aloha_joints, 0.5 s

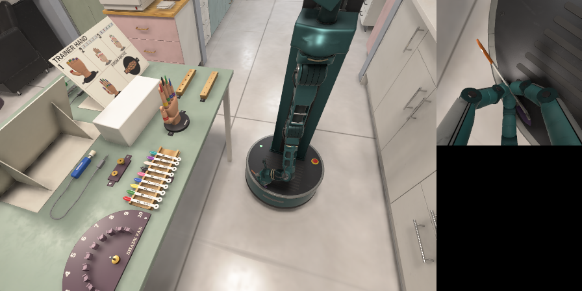R joints -15 -5 48 -60 -80 -53, 207 -113 276, -14 -38 -91, -14 92 -36, 0, tips 0 -7 152, 9 5 153, -6 3 152. Torso joints 387. Base. Camera 922 9 1556, -54 -30 -79, -41 91 -7
[-0.262, -0.092, 0.834, -1.042, -1.394, -0.922, 0.00, 0.000, -0.007, 0.152, 0.009, 0.005, 0.153, -0.006, 0.003, 0.152, 0.387, 0.000, 0.000, 0.000]

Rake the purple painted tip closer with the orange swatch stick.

[-0.230, -0.064, 0.800, -1.066, -1.374, -0.927, 0.00, 0.000, 0.005, 0.145, -0.009, -0.005, 0.142, 0.008, -0.005, 0.142, 0.387, 0.000, 0.000, 0.000]
